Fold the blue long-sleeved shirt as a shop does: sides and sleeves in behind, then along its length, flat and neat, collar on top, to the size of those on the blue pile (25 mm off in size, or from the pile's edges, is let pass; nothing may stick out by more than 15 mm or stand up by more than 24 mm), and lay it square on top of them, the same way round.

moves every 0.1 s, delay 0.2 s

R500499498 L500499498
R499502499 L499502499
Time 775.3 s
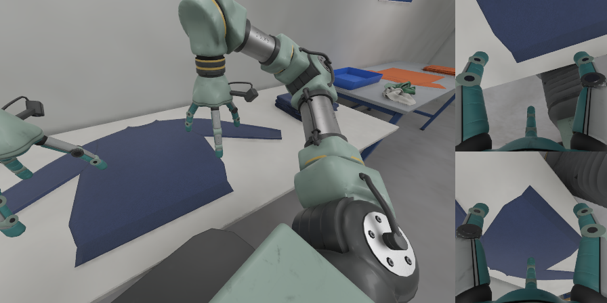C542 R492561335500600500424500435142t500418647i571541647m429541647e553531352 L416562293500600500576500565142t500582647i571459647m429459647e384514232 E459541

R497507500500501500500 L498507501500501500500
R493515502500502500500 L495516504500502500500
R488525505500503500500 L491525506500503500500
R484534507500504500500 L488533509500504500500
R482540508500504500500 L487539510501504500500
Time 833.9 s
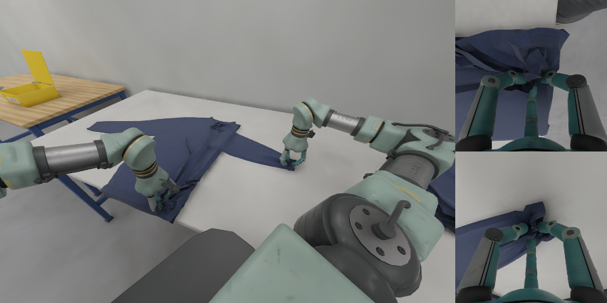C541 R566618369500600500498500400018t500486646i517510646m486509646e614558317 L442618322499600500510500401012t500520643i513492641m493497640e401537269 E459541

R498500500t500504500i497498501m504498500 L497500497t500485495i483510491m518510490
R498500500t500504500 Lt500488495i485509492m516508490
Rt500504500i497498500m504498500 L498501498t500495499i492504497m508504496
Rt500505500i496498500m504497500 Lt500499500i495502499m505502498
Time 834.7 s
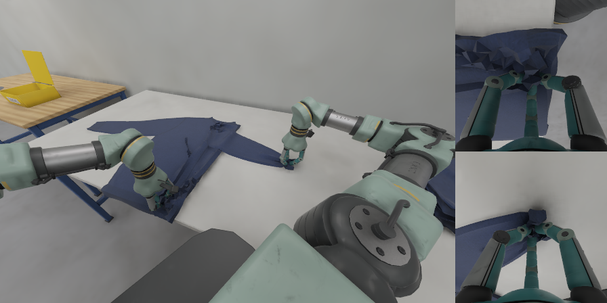C541 R565618369500600500499500400007t500492648i513508647m491507648e613558318 L441618322499600500510500401007t500515644i512494643m494498643e400537269 E459541

Rt500508497i493496496m508495496
Rt500517492i484490489m519489489 Lt500503502i502498502
Rt500524485i475485479m528484479
Rt500525483i472483476m529482476 L499502498
R500500498 Lm500499500
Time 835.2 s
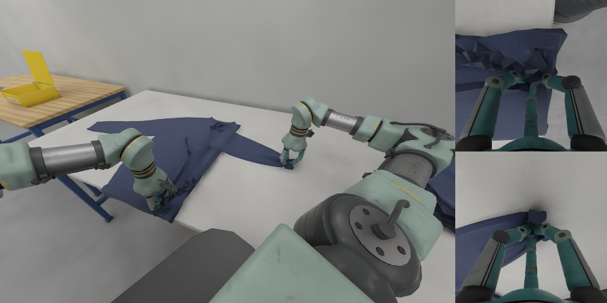C541 R565618370500600500499500400004t500493647i509507647m491506647e613558318 L441618322499600500510500401010t500516645i512494644m492496645e400537269 E459541

L499502498
Ri473483478
Lm499499501
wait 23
L501502498
L502501497
L503500497
L504499497
L504498497
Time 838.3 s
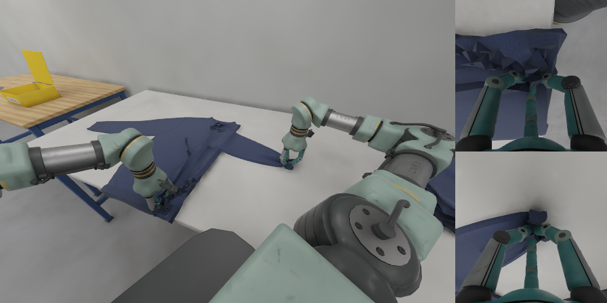C541 R565618369500600500499500400003t500493647i509507647m492506647e613558318 L441618322499600500510500401011t500516645i513493645m492495646e400537269 E459541

L504498497
L503498497
L502497498
hold
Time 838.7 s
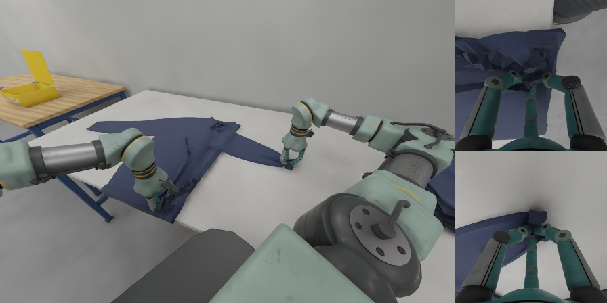C541 R565618369500600500499500400003t500493647i509507647m492506647e613558318 L442617321499600500511500401012t500518646i513492645m491495646e400536269 E459541

hold
hold
hold
hold
hold
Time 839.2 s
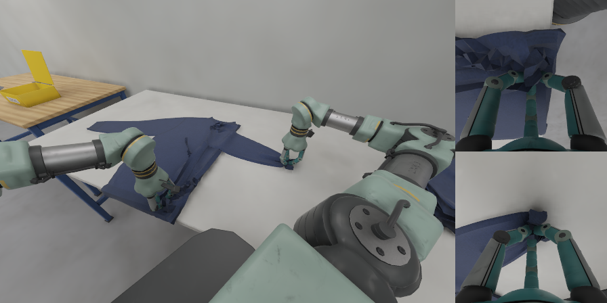C541 R565618369500600500499500400003t500493647i509507647m492506647e613558318 L443617321499600500510500401014t500519646i514491646m491495646e400536269 E459541

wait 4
R500499498
R500498498
R500496499
R500494499
R499492499 L500497498
R499490499 L499493499
R498489499 L496488500
R499487499 L492483502
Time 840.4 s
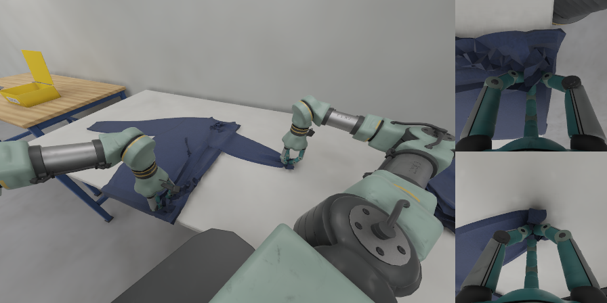C541 R565616369500600500498500400003t500493647i509507647m492506647e613558318 L443617321499600500510500401014t500519646i514491646m491495646e400536268 E459541

R499486499 L487477504
R499485499 L483472505
R498485499 L480469506
R498486499 L479469506
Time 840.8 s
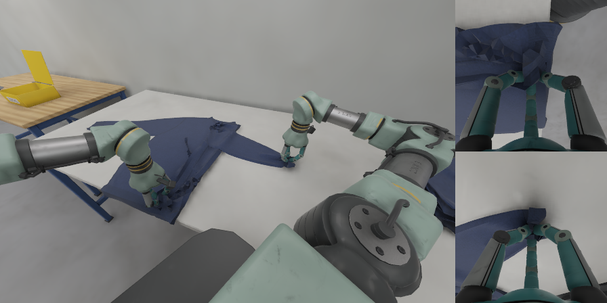C541 R564613369500600500499500400003t500493647i509507647m492506647e613557318 L440611322499600500510500401014t500519646i514492646m491495646e400533267 E459541

R499487499 L479471507t500501500i503498501m491495500
R499489499 L480474507t500510500i510494501m484491500
R499491499 L483480505t500518500i517490500m478487500
R499493499 L488486503t500517500i516491500m482490500
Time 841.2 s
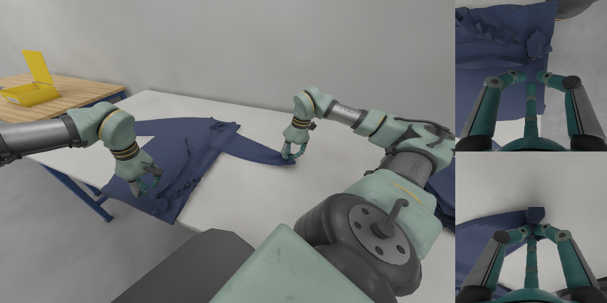C541 R564609369500600500499500400003t500493647i509507647m492506647e613556319 L433602324499600500511500401018t500519646i516491646m488493646e399528265 E459541

R500495499 L493492501
Lm495497500
hold
hold
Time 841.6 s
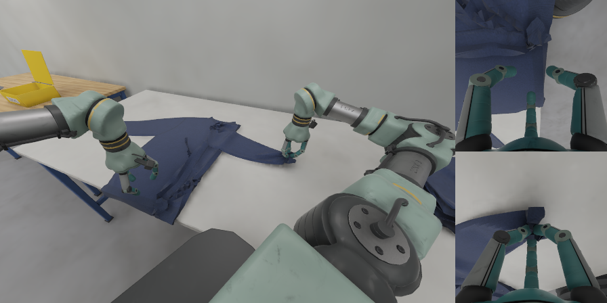C541 R564607370500600500499500400003t500493647i509507647m492506647e613556319 L429597326499600500511500401058t500537646i532481647m469482646e399525263 E459541

hold
R500497499 L499498498500499500500
R499494499 L498497497500498500500
R498490499500501500500 L495495495500496500500
R497485498500502500500 L493493493501494500500
R496480498500503500500 L490491491501491500500
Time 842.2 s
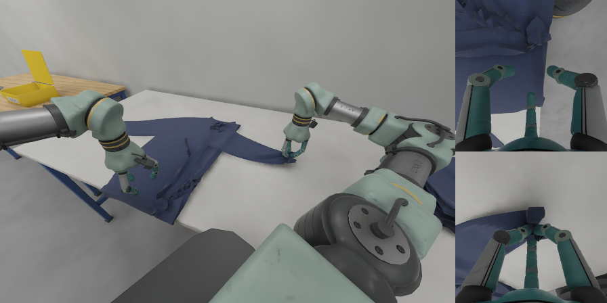C541 R564606370500600500499500400003t500493647i509507647m492506647e613556319 L429597326499600500511500401059t500538646i533481647m468481646e399525263 E459541

R494476498500504500500 L488489490501489499500
R492472497500504500500 L485487488500486499500
R491469497500505500500i473483477 L483485486500484500500
R489466495500505500500 L481484485500482500500
